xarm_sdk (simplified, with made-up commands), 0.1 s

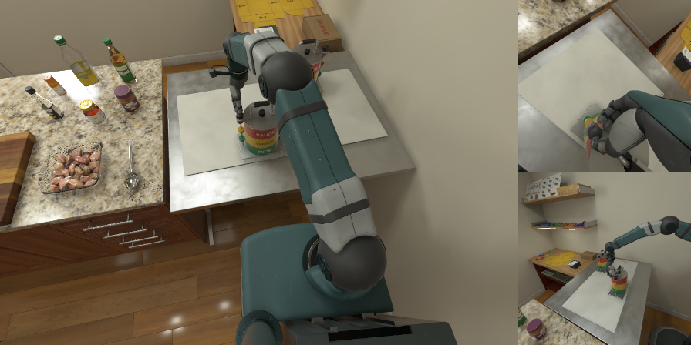R 639 197 242, -60 -8 -80, 79 10 -60, 25, tips 15 27 124, 24 67 125, 7 67 125. Base. Head -4 62. Camera 5 169 934, 46 -3 -88, -7 -100 0
arm.set_servo_cartesian([639.4, 197.0, 242.0, -143.0, 0.0, 97.5])
arm.set_gripper_position(225)
arm.move_thumb(14.7, 26.8, 124.1)
arm.move_index(23.5, 67.4, 125.0)
arm.move_middle(6.6, 66.9, 125.4)
base.move(0.0, 0.0, 0.0)
head.move(-4.3, 62.2)

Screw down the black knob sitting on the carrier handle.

arm.set_servo_cartesian([635.6, 202.3, 242.2, -143.0, 0.0, 127.5])
arm.set_gripper_position(223)
arm.move_thumb(14.7, 26.6, 124.1)
arm.move_middle(6.6, 67.1, 125.5)
base.move(0.1, 0.0, 0.0)
